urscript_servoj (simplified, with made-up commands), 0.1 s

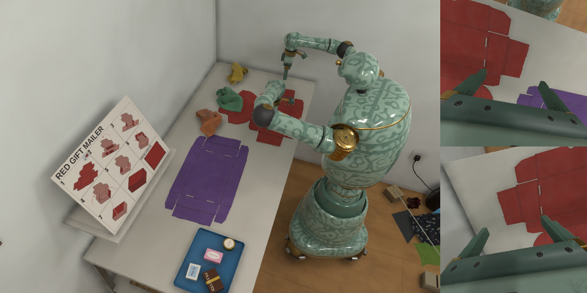R joints 91 57 -74 85 127 -119 54, 549 -379 151, -2 4 -100, -22 97 5, 110. L joints 118 20 -108 106 127 -84 120, 452 39 149, 0 -5 -100, -24 97 -5, 110. Torso joints 255. Base. Camera 34 1212 1296, 35 -57 -74, -85 -52 0
right: servoj([1.5930, 0.9963, -1.2933, 1.4757, 2.2141, -2.0793, 0.9439])
right: rq_move(0)
left: servoj([2.0581, 0.3467, -1.8923, 1.8513, 2.2090, -1.4699, 2.0959])
left: rq_move(0)
set_torso([0.255])
set_base([0.000, 0.000, 0.0000])

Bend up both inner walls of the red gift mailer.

right: servoj([1.6238, 1.0232, -1.2954, 1.5210, 2.2280, -2.0825, 0.9660])
left: servoj([2.1160, 0.3489, -1.9119, 1.8898, 2.2136, -1.4415, 2.1098])
set_torso([0.231])
